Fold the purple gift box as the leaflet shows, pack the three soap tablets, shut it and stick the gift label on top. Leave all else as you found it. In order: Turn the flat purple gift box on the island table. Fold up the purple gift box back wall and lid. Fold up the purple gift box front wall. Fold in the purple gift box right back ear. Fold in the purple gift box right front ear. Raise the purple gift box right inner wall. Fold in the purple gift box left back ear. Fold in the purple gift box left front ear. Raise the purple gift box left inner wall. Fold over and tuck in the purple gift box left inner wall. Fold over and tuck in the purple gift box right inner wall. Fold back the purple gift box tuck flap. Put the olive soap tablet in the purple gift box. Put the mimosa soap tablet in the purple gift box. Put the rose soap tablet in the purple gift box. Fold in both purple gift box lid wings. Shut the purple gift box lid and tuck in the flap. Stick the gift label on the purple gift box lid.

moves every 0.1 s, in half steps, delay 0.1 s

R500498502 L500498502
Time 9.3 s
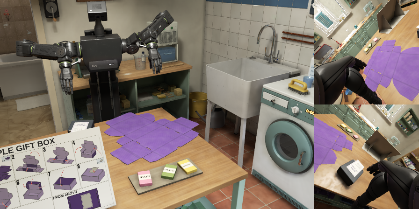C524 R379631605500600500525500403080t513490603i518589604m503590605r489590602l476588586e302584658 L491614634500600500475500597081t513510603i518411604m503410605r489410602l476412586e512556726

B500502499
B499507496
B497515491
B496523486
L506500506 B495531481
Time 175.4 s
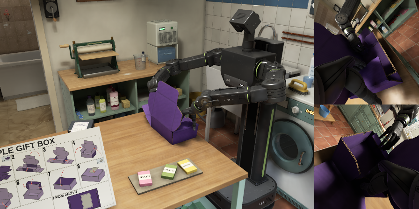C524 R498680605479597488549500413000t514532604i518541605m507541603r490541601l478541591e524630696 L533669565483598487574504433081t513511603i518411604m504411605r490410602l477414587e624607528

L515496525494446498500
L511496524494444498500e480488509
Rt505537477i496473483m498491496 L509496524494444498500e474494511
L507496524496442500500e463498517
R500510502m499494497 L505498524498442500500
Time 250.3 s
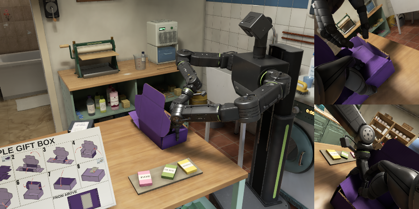C524 R525657562484594470432467434020t513525603i517556604m504559605r490562602l477564592e538608666 L516679553506600503543500410049t514487606i517419606m503432605r489429602l478422590e587618501

R515510471490498502500m500503501
hold
hold
Rt500499500
hold
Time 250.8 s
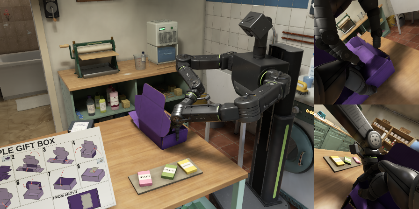C524 R528658556484592464433463435032t513517604i518562605m504562605r490562602l477564592e537614661 L516679553506600503543499410049t514487606i517419606m503432605r489429602l478422590e586618501

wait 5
Rt504501501i500503500m500501500
Rt524513498i501516500m500510502r499504501l500501500
Rt540531488i502535494m500527502r498521501l497508499
Rt539547473i504548481m500553490r497538495l494519495
Rt517553464i504539478m500554481r497548483l491532485
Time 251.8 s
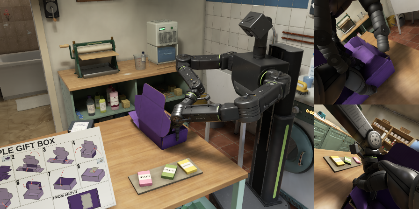C524 R528659556484592464433463435033t545536599i519587603m504575608r489571604l475569591e537614661 L516679553507600503543500410049t515487606i517419606m503432605r489429602l478422590e586618501

Rt495543469i503527481m500545480r497545480l492530481
Rt488525482m498541478r498528482l496517488
Rt492508494i501507495m498531485r499508493
Rt497495504i498491506m498515494r500495504l500499502
Rt495482511i495464516m497477494r502462518l502483511
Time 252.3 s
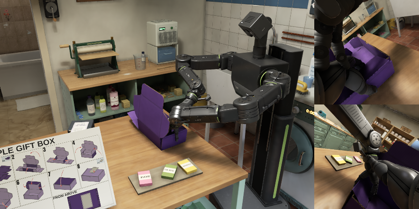C524 R529659557485592465433464435002t550585563i519608593m507591611r485620584l467601574e537614661 L515679552510599506543501410049t515487606i517419606m502432605r489429602l477423591e586619501

Rt486471511i496441513m497450469r505426502l509448508
R496500500t475464502i498446506m499454455r506426470l513436484
Rt476470494i500466499m500474461r504455455l510454466
Rt484480494i500488497l507483471
Rt493491497i500496499m501499494l503498488
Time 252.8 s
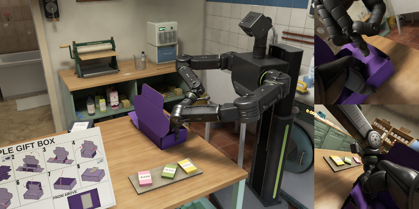C524 R528659556484592464433463435000t525544571i514544606m505537566r492534562l480533559e537614661 L516679552507600503543500410049t514487606i516419606m502432605r489429602l477423591e586618501

Rt497497498i500496499r500500497l501500495
R487496526504504494500t499499499l500500496
R459490569513514484500t499499499e504462546 Le500508500
R434484610521524475500t499499499e509444572
R417478635527530469500e517430589
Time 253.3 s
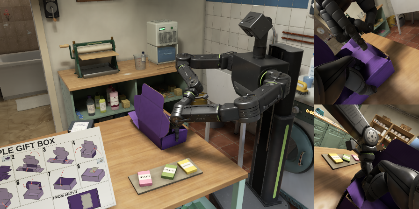C524 R523658564488594469428470437000t519537568i514541605m505537563r492534556l481532550e538610666 L516679552507600503543499410049t514487606i516419606m502432605r489429602l477423591e586618501

R409486639525534469500t498500499e519446579
R399504632521538471500e518470565
R390522618515542477500e512494546
R384538604511544482500e507506528
R401540582508538488500e503512516
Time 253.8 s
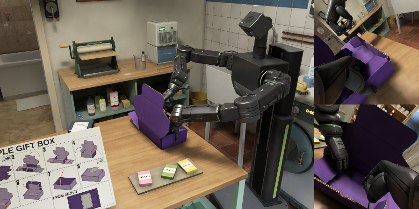C524 R506659587499599483412491453000t517537567i514540605m505537563r492534556l481532550e541604678 L516679552507600503543499410049t514487606i516419606m502432605r489429602l477423591e586618501

R430530555504528494500
R463518531
R483508513502508500500
hold
hold
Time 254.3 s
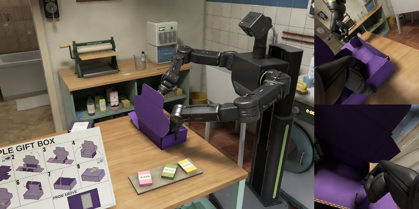C524 R494664596501599485406496467000t517537567i514540605m505537563r492534556l481532550e541605681 L516679552507600503543499410049t514487606i516419606m502432605r489429602l477423591e586618501

hold
R502498500
Rt499499509i499511503m500501504r500500501
Rt497489527i498535502m499510520r499499511l500499505
Rt497466534i501558492m498539533r498520535l499506525
Rt497442519i504557483m498565524r497553539l496536537
Rt497443497m499563506r499575517l493569517
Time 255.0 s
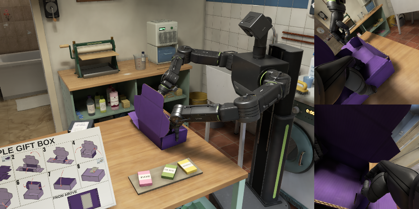C524 R494663596501599486406496467040t514518599i513583606m504558592r490541582l480533567e541605680 L516679552507600503543499410049t514487606i516419606m502432605r489429602l477423591e586618501

Rt497463487i503516488r500558497l494565494
Rt500484489l497538482
Rt501493494i501502498r500509495
R500502500t501498497l500504496
R498510498 L504512502
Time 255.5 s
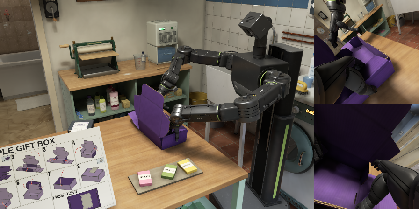C524 R494663596501599486406496467080t513470590i518609590m503610591r490610589l474604571e541605680 L516679553507600503543499410049t514487606i516419606m502432605r489429602l477423591e586618501

R496518494 L504510502
R496524492500498500500 L504508502
R494526490 L504506502
R496524494 L504502502
R498522496
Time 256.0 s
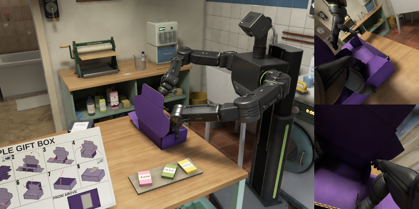C524 R493667595501599486406496467080t513469589i518610590m503610591r490611588l474605570e540608678 L516679552507600503543499410049t514487606i516419606m502432605r489429602l477423591e587617501

R502516500 L504502502
R502512502
R502510502 L504502502
R502510502
R502510502
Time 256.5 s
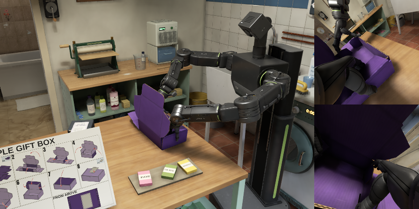C524 R493670594501599486406496467080t513469589i518610590m503611591r490611588l474605570e540609678 L516679553507600503543499410049t515487606i516419606m502432605r489429602l477423591e587617500

R502510502
R502510502
R502512502
R502512502
R502510500t500499500m501499501
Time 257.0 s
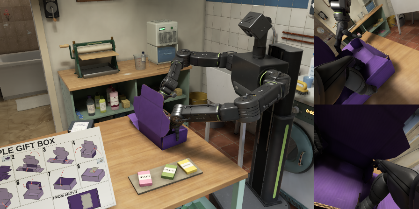C524 R493672595501599486406496467080t513469589i518610590m503611590r490611588l474605570e540610678 L516679553507600503543499410049t515488606i516419606m502432605r489429602l477423591e587617501

R502508500 Lt499470495
hold
Rt499500500
hold
hold
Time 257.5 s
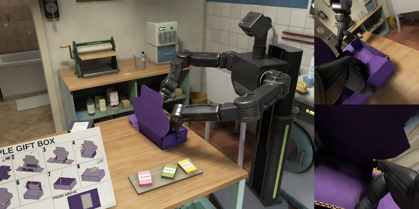C524 R493673595501599486406496467080t513468589i518610590m504611591r490611588l474605570e540611678 L516679553507600502544499410050t515488606i516419606m502432605r489429602l477423591e587617501

R502496500 Lt498469495
R502492500
R502490498t499501500
R504490494
R504494494m499500500
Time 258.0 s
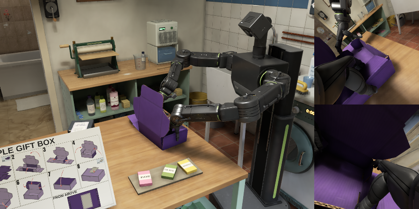C524 R493673595501599486406496467080t512469589i518610590m504610591r490611588l474605570e540611678 L516679553507600502544499410050t515488606i516419606m502432605r489429602l477423591e587617500

R506498494t500501500 L502502500
R504504496t501500500
R504508498 Lt497470495l501505501
R502510498
R502510500m501500500
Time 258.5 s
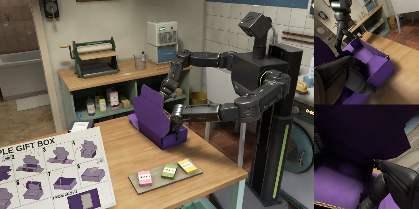C524 R494673594501599486406496467080t512469588i518610590m503610591r490611588l474605570e540611678 L516679553507600503544499410050t515488606i516419606m502432605r489429602l477423591e587617500

R502508500t502500501
hold
Rm501500500
hold
hold
R500496498
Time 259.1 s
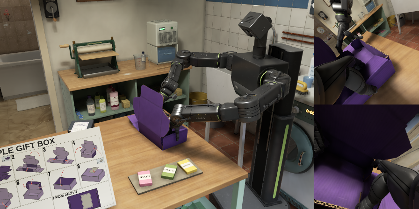C524 R494674594502599486406497466080t513469589i518610590m504611591r490611588l474605570e540612678 L516679553507600503544499410050t515488606i516419606m502432605r489429602l477423591e587617501

R500490500
R500484500t502500500m499500500
R502480500e500484498
R502480498
R502482498t499500500 Lt496470495l500506502
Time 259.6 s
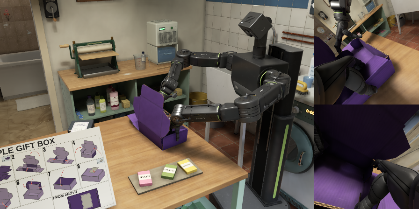C524 R494672594501599486406496467080t514469589i518610590m503611591r490611588l474605570e540611678 L516679553507600503544499410050t515488606i516419606m502432605r489429602l477423591e587617500

R502486496
R502490496
hold
R502498498
Ll500505501
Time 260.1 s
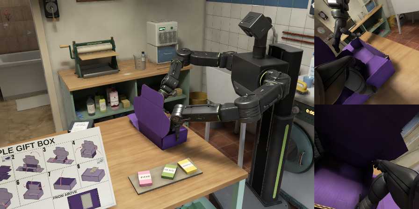C524 R494669593501599486406496467080t513469589i518610590m503611591r490611588l474605570e540608677 L516679553507600503544499410050t514488606i516419606m502432605r489429602l477423591e587617500

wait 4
R502498500
hold
hold
R504504502
R502510502
R502514502
R502514500
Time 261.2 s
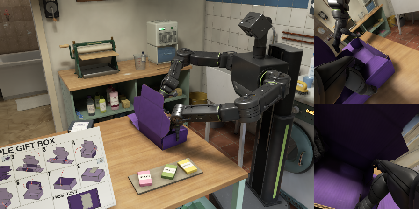C524 R494670593501599486406496467080t513469589i518610590m503611591r490611588l474605570e540609677 L516679553507600503544499410050t514488606i516419606m502432605r489429602l477423591e587617500

R502512500
R502512500
R500510502m501500500
R502510502
R502508500
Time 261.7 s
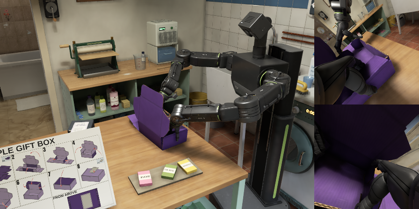C524 R494673593501599486406496467080t513469589i518610590m503611590r490611588l474605570e540610677 L516679553507600503544499410050t514488606i516419606m502431605r489428602l477423591e587617500

R502506500
Rm500499501
hold
Rm500498502
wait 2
R502506500t499500499m500497502 L502504502500498504500t498484499i501512502m501507499r501503500l500503501
L502504504500496506500t501500500i500500501m500501500r500501500l500501500
R502508500 L502504506502496508500t500501500i500499500m500499500r500499500l500499500
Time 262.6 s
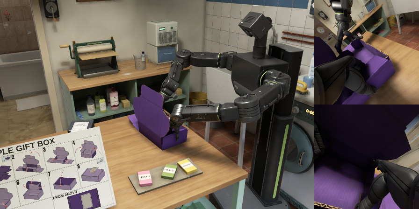C524 R494673594500599486406495467080t513469589i518610590m503612590r490611588l474605570e540611677 L516679553507600502544499410051t514488606i516419606m502431605r489428603l477423591e587617501

L500502508502496508500t500500501m500499500r500499500l500499500
Rm500497503 L498500508504494508500t500499501i500501501m500499500r500498500
Rt500500501 L496498508504494508500t501498501i500500501m500498500r500498500l500498499
Rm500496503 L496496506506492510500t501507500i501498500m500488500r500488499l499492496
L496494506506492510500t501513498i501499500m501479499r501484499l500491495
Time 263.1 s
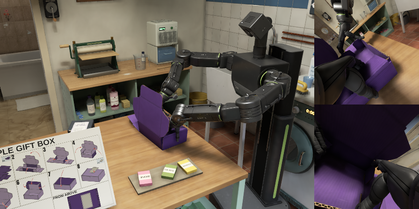C524 R494673593500599486406495467080t512469588i518610590m503613590r490611588l474605570e540611677 L516678554503600504547502412064t512496606i516412605m502427605r489425603l477420590e588617499

Rm500494504 L496492504510492512500t502515496i501499500m502479498r501486499l499492496
R502508500 L496490504511494514500t501512496m501491499r501494500l500498499
Rt500501500m500494504 L496488502515494517500t501509497m500501501r500499500
Rm500494504 L496486502517492517500t500505498m500504501r500502500
L498484500519492517500i501500500
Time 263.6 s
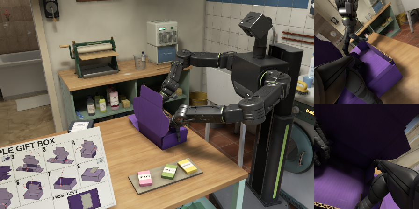C524 R494673593500599485406495467080t513468588i518610590m504612590r490611588l474605570e540611677 L514677555493599511551513415081t514516601i518410604m503408605r490409602l477411585e592619496

Rm500493504 L498484500519492517500t499499500
L498484500519494517500t499498500i500501500
Rt500501501m499493504 L496482500519492517500t499496501i499500500
L498484498519492517500t499495501
L500484496521492515500t500494502
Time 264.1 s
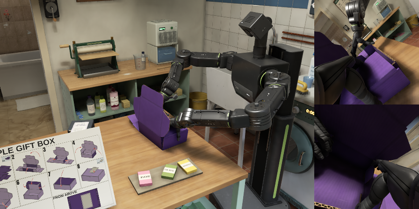C524 R494673593499599485406495467080t513469588i518610590m504610591r490611588l474605570e540611677 L513673555481595523553530420081t513514601i518411604m504410605r490410602l477412585e597624493

L502484494521496515500t500494502
Rt500501502 L502486494521498515500t501493503
L504488494520500513500t501493502
L502492496518500513500t501493502
hold
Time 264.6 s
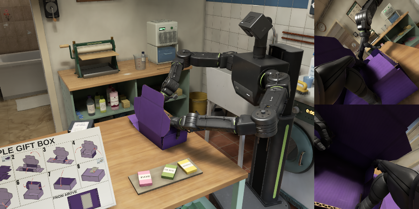C524 R494673593500599485406495467080t512469589i518610590m503610591r490611588l474605570e540611677 L513670554472589535551545427081t513508604i517411604m504410605r490410602l477412585e602629491

Rm500496503 L500498500t500496501
hold
Rt501500500
Lt500497500
Lt500498500
Rm500497503 Lt500500499
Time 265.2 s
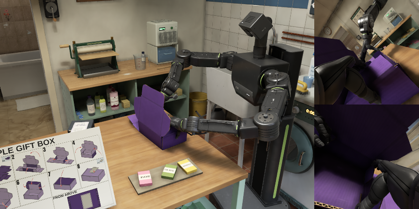C524 R494673593500599486406495467080t513469589i518610590m503610591r490611588l474605570e540611677 L513670554468587539549550429081t513506604i517411604m504410605r490410602l477412585e604632491

Rt501500500
hold
Rt500500499m501496503
L500498502
Lt499499500
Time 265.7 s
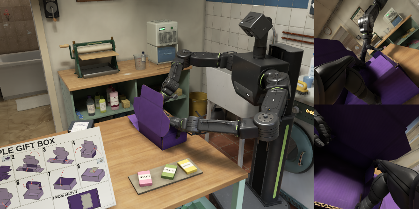C524 R494673593499599485406495467080t513469589i518610590m503611591r490611588l474605570e540611677 L513670554468587539549550429081t513508603i517411604m504410605r490410602l477412585e604632491

Rm500496502
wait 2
Rt500500501
hold
Rm499495503
hold
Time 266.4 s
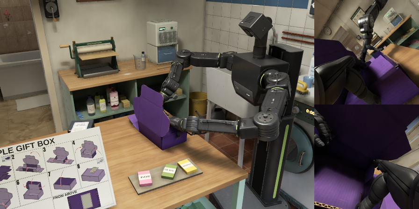C524 R494673593500599485406495467080t513468589i518610590m504611590r490611588l474605570e540611677 L513670554468587539549550429081t513508603i517411604m504410605r490410602l477412585e604632491

Rt501501501 Lt500499500
hold
Rm500495504
hold
Lt500493503i500502501m500503500r500503500l500502501
L500498502502502500500t500493502i500508501m500508500r500509500l500506503
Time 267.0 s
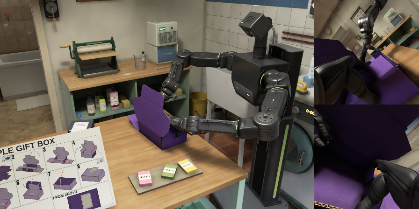C524 R494673593500599485406495467080t513469589i518610590m503611591r490611588l474605570e540611677 L513670554468587539549550429081t513508603i517411604m504410605r490410602l477412585e604632491

L500498502502504498500t500495502i500512501m500512500r500513500l500509504
Lt500498500i500512500m500512500r500513500
L500500502t500498500i500504500m500503500r500504500l500504502
Rt499500500 L502502502t500490501i500499500m500498500e498494500
L502502500i500498501l500501501
